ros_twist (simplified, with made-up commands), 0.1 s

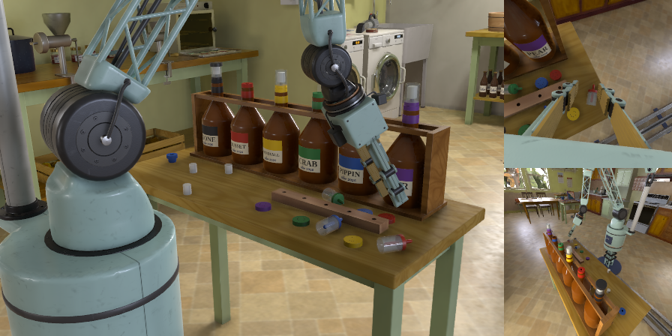R 637 -210 143, 42 -25 -88, -52 -85 -1, 52. Camera -403 -779 586, 68 66 -32, 69 -73 -3

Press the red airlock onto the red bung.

twist: {linear: {x: -0.064, y: -0.016, z: -0.119}, angular: {x: -0.18, y: 0.03, z: -0.06}}
gripper: {position: 0.052}
